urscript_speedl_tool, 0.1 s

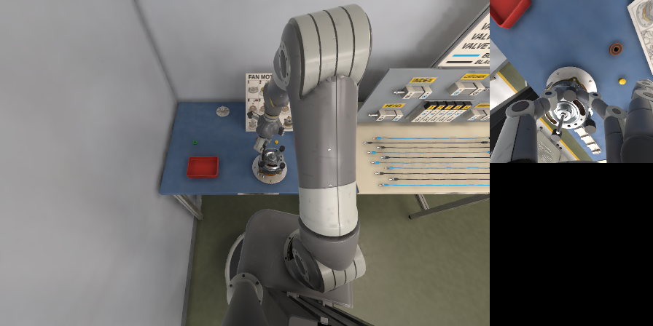R 87 739 483, -8 99 -11, 58 14 80, 22, tips 0 -26 176, 30 117 163, 0 19 177, -30 120 162. Base. Camera 874, 0 88 47, 100 0 0

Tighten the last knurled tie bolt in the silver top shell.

speedl(in_tool([0.000, 0.000, 0.000, 0.00, 0.00, 0.00]), a=5)
rq_move(245)
set_thumb([0.000, 0.013, 0.002])
set_index([0.000, -0.020, 0.016])
set_middle([0.000, -0.010, 0.009])
set_ring([0.000, -0.029, 0.023])
set_base([0.000, 0.000, 0.00])
